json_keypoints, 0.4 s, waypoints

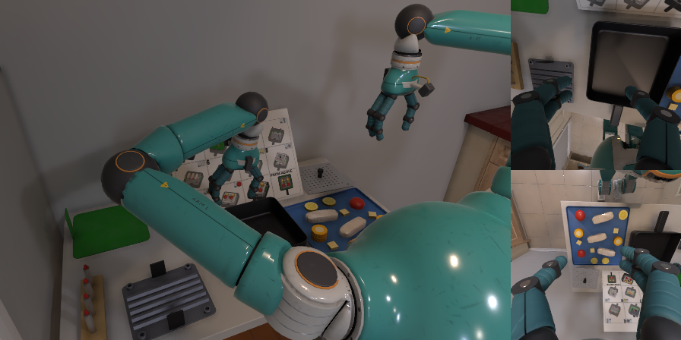R 320 -188 359, 0 0 -100, 0 100 0, 78, tips 0 -52 146, 12 43 147, -12 43 147. L 452 165 199, 12 15 -98, 0 -99 -16, 78, tips 0 52 146, 12 -43 147, -12 -43 147. Base. Camera -214 461 712, 75 -40 -52, -47 -88 0
{"right": {"points": [320.4, -188.4, 478.6, 320.3, -237.2, 358.5, 320.4, -139.3, 358.7], "thumb": [0.0, -51.8, 145.9], "index": [11.5, 43.2, 146.8], "middle": [-11.5, 43.2, 146.8]}, "left": {"points": [438.3, 146.9, 317.1, 452.5, 116.8, 191.8, 452.5, 214.1, 207.1], "thumb": [0.0, 52.2, 146.0], "index": [11.5, -43.3, 146.9], "middle": [-11.5, -43.3, 146.9]}, "base": [0.0, 0.0, 0.000]}

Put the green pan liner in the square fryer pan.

{"right": {"points": [320.6, -188.2, 478.8, 320.6, -225.9, 358.8, 320.6, -150.3, 358.9], "thumb": [0.0, -37.8, 145.9], "index": [11.5, 33.4, 146.8], "middle": [-11.5, 33.4, 146.8]}, "left": {"points": [480.9, 203.2, 305.8, 503.7, 200.4, 183.2, 502.7, 266.2, 200.4], "thumb": [0.0, 38.1, 146.1], "index": [11.5, -24.8, 147.0], "middle": [-11.5, -24.8, 147.0]}}
